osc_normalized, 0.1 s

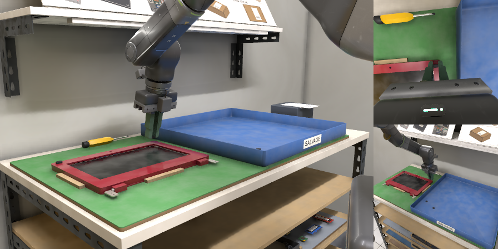R 674 -298 848, 20 -8 -98, -35 -94 0, 13. Base. Camera 179 532 1064, 42 -89 -20, -91 -42 0

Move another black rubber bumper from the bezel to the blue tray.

[-0.054, -0.020, 0.031, 0.000, 0.000, 0.000, 1.00, 0.000, 0.000, 0.000]
